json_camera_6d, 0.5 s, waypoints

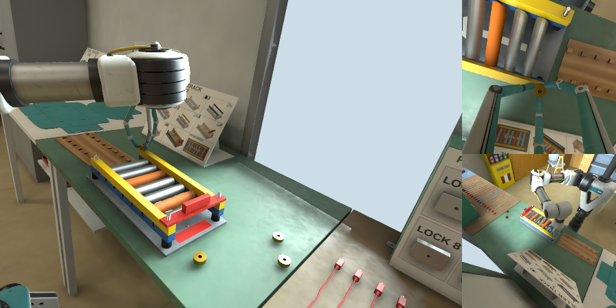R -300 -30 897, -15 91 38, -58 -40 71, 23, tips 0 -15 199, 16 9 198, -16 10 199. Base. Camera 453, 16 -91 -38
{"arm": {"position": [-0.300, -0.030, 0.897], "rotation": [-0.803, 0.111, -0.585, -0.575, -0.399, 0.714], "gripper": 0.023, "thumb": [0.000, -0.015, 0.199], "index": [0.016, 0.009, 0.198], "middle": [-0.016, 0.010, 0.199]}, "base": [0.000, 0.000, 0.000]}

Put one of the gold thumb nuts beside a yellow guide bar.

{"arm": {"position": [-0.300, -0.031, 0.897], "rotation": [-0.837, 0.086, -0.541, -0.525, -0.405, 0.748], "gripper": 0.008, "thumb": [0.000, -0.012, 0.198], "index": [0.011, 0.007, 0.197], "middle": [-0.011, 0.006, 0.197]}, "base": [0.000, 0.000, 0.000]}
